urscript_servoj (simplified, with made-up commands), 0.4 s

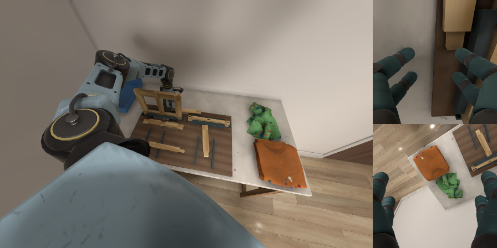R joints 163 17 -137 68 -25 109 122, 412 -157 616, 0 0 -100, 0 100 0, 112, tips 19 -66 131, 19 66 131, -19 66 131, -19 -66 131. L joints 82 61 -119 60 108 -61 27, 471 505 50, -6 -3 -100, -84 -54 6, 50, tips 19 33 131, 19 -33 131, -19 -33 131, -19 33 131. Torso joints 773. Base. Head 41 56. Camera 107 49 661, 42 36 -83, 65 -76 0
right: servoj([2.8515, 0.2916, -2.3840, 1.1830, -0.4342, 1.9072, 2.1295])
right: rq_move(0)
right: set_thumb([0.019, -0.066, 0.131])
right: set_index([0.019, 0.066, 0.131])
right: set_middle([-0.019, 0.066, 0.131])
right: set_ring([-0.019, -0.066, 0.131])
left: servoj([1.4346, 1.0570, -2.0720, 1.0398, 1.8858, -1.0634, 0.4677])
left: rq_move(142)
left: set_thumb([0.019, 0.033, 0.131])
left: set_index([0.019, -0.033, 0.131])
left: set_middle([-0.019, -0.033, 0.131])
left: set_ring([-0.019, 0.033, 0.131])
set_torso([0.773])
set_base([0.000, 0.000, 0.0000])
set_head([0.7097, 0.9794])

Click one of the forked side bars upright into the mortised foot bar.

left: servoj([1.4935, 0.9369, -2.0527, 1.1239, 1.8100, -1.0798, 0.7323])
left: rq_move(141)
left: set_index([0.019, -0.034, 0.132])
left: set_middle([-0.019, -0.034, 0.132])
left: set_ring([-0.019, 0.034, 0.132])
set_base([0.000, 0.000, 0.0002])
set_head([0.7072, 0.9776])
